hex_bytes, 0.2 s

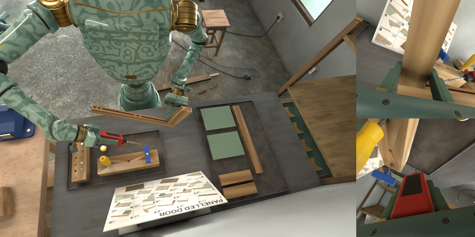R -200 811 267, 78 62 7, -49 55 68, 42. L 73 833 392, -8 14 -99, -95 -31 3, 50. Base. Camera 961, 10 90 43, 99 -11 0

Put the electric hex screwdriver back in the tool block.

7BA70E7C05FA8FA5A2B5E6F47E8801879812A50A40800800800
